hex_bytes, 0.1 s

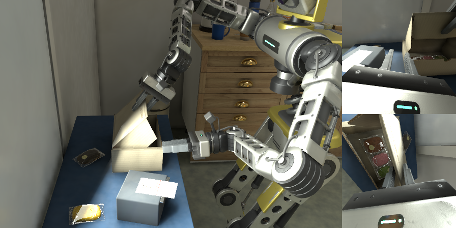R -83 466 934, -58 81 -7, -80 -59 -10, 23. L 9 517 800, -99 11 -8, -5 24 97, 30. Base. Camera 625, 2 45 89, 100 -4 0

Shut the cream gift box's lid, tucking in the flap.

7FD79F81C725804807CCA7587167BE7BC85CA16BA1800800800
